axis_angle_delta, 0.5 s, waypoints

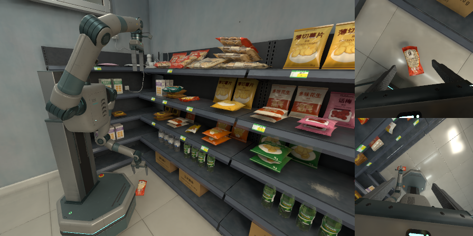R 396 58 1249, 0 0 -100, 0 -100 0, 128. L 268 316 226, 1 24 -97, 100 -7 0, 124. Camera 728 -966 1249, -7 95 -30, 100 7 1

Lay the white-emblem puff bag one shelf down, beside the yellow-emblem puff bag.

right position: 0.0 0.1 -4.4
left position: 0.0 0.0 -4.5
